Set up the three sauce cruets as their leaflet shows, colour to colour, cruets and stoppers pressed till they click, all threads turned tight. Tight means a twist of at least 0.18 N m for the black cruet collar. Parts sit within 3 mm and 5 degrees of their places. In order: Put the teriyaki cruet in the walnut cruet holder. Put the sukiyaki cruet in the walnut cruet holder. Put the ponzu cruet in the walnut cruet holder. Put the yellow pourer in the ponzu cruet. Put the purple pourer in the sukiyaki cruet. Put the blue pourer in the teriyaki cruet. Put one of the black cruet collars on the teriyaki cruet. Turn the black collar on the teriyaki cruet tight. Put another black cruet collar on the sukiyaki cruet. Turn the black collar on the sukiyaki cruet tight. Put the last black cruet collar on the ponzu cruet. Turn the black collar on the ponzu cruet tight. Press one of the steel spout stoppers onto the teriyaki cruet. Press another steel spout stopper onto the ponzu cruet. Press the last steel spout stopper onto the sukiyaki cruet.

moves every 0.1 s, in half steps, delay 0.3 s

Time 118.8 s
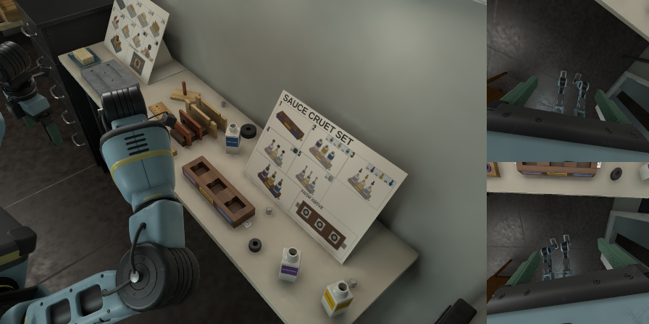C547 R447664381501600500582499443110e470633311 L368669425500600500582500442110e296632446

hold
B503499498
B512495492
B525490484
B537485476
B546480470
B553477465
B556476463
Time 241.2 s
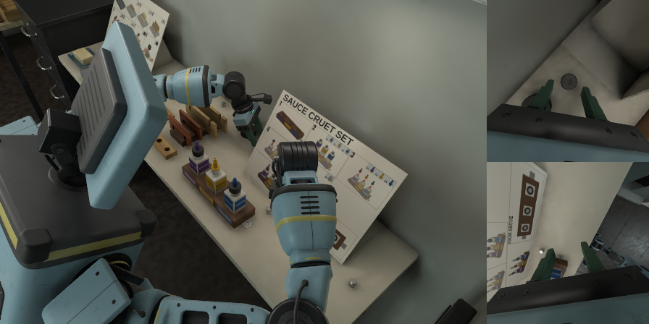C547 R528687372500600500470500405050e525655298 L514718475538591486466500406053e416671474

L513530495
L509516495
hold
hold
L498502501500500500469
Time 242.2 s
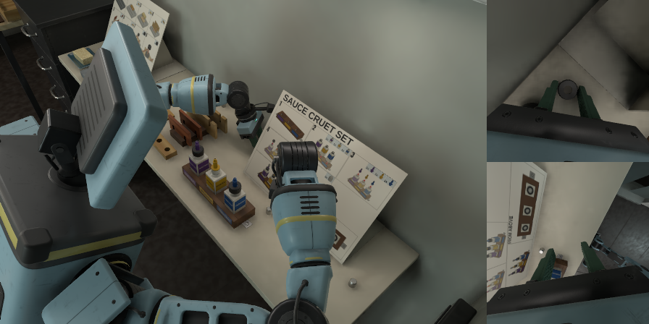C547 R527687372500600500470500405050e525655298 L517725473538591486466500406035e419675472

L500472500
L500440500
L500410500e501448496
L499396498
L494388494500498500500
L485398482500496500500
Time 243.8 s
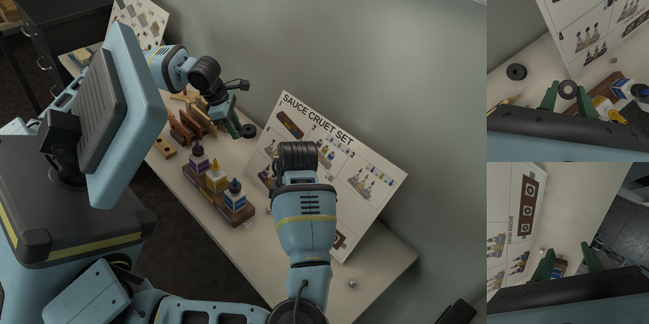C547 R527687372500600500470500405050e525655298 L495688449541591494485501401034e401651480

L480482448500462500500
L485480450498460501500
L487490456498464501500
L489504462500470500500
L491520475500482500500
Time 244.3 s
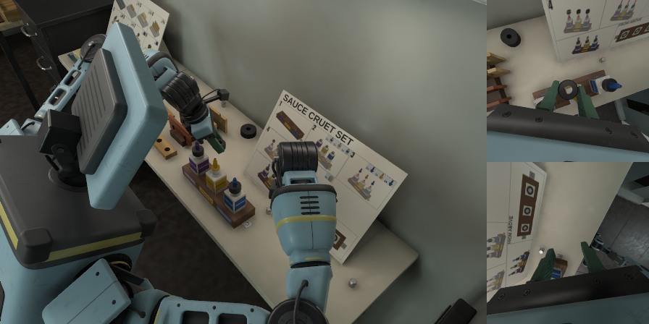C547 R527687372500600500470499405050e525655298 L484683431540591509520500402034e402640475

L497528491500492500500
L500528500
L501516502
L500506500
L500502500
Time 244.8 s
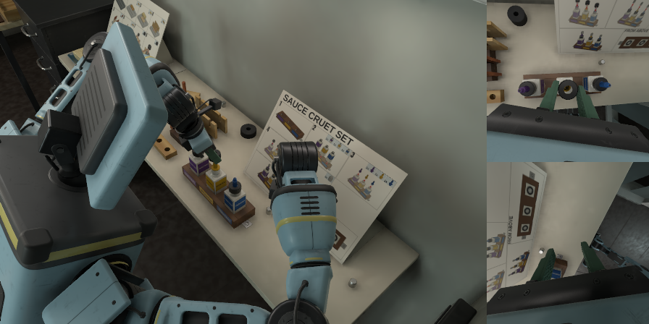C547 R527687372500600500470500405050e525655298 L481686423537591517542500409034e408636469

hold
hold
hold
L500518500e500500500
L500536500
L500540500
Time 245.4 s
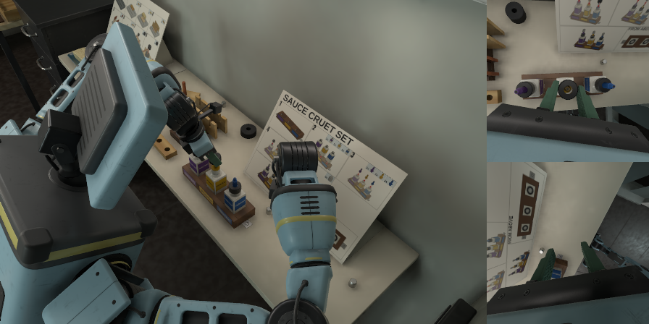C547 R527687372500600500470500405050e525655298 L481688423537591517542500409034e408637470

L500536500
L500522500
hold
hold
hold
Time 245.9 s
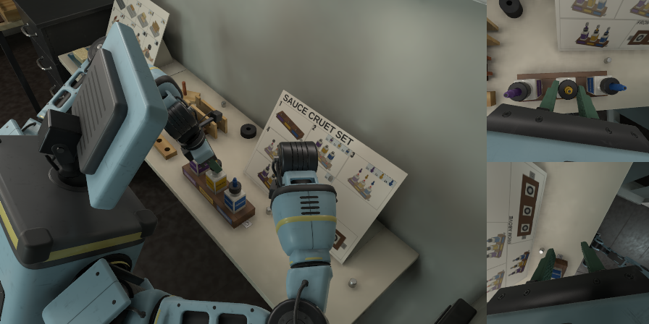C547 R528688372500600500470500405050e525655298 L481695423537591517542500409034e409639471

L500504500500500500516
hold
L500502500
hold
hold
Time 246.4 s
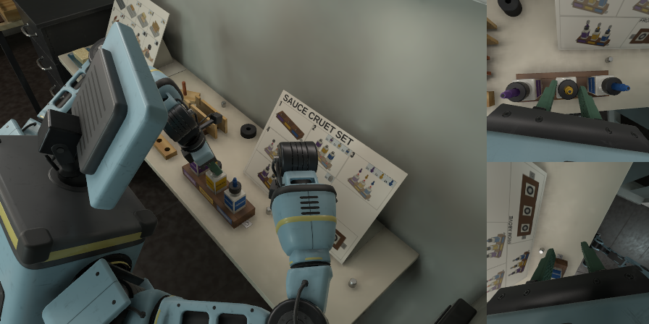C547 R527688372500600500470500405050e525655298 L481696423537591517542500409048e409640471

hold
L500500500497500510500
L500500500491500518500
L500502500488500525500
L498502501485500531500
L497500499484500533500
L499498498485500531500
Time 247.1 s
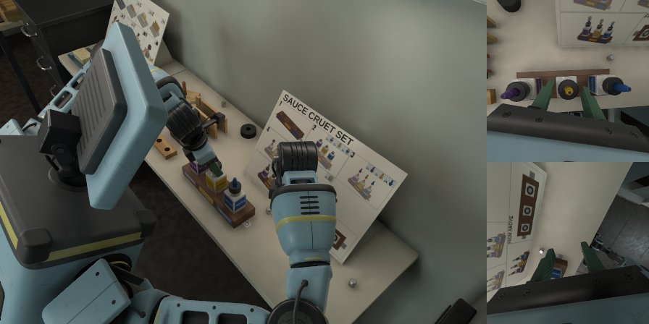C547 R527687372500600500470500405050e525655298 L481696423531594515542500409050e410641470

L499500498488500525500
L497500499491500518500e513502489
hold
L500498500499500503500
hold
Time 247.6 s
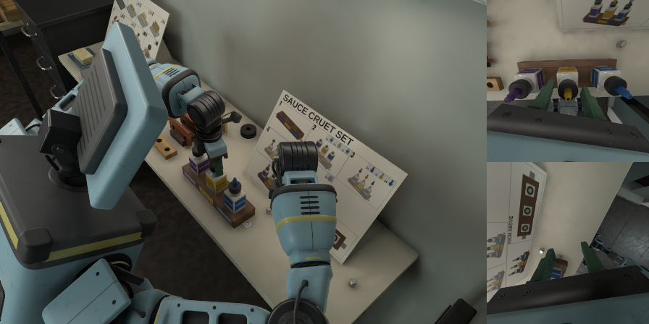C547 R528687372500600500470500405050e525655298 L481696423504600502542500409050e416645468

L500500500500500500472
hold
hold
hold
hold
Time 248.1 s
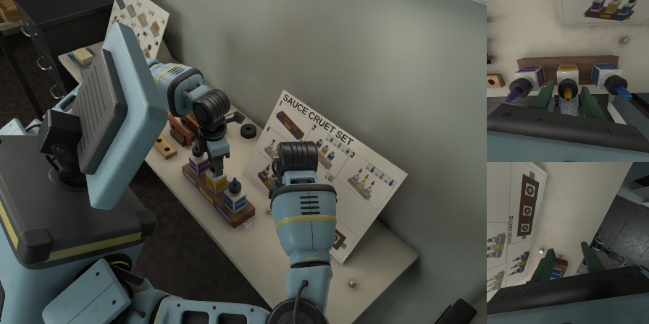C547 R527687372500600500470500405050e525655298 L481696423500600500542500409047e417645467

hold
L500502500
L501504502
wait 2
L501504502502514499500
R500500500 L501504502500536500500
L501506502500568500500
L501506502501594502500e507516502
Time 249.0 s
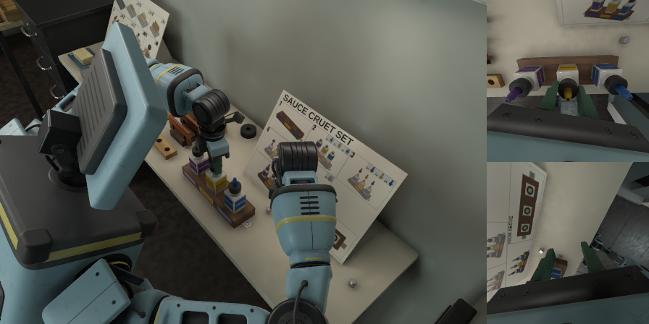C547 R527687372500600500470500405050e525655298 L481696423500600500541500409034e417645467

L500506500501606502500
L500506500500608500500
L502506499500610500500e505518502
L502506499500610500500
R500500500 L500506500500610500500
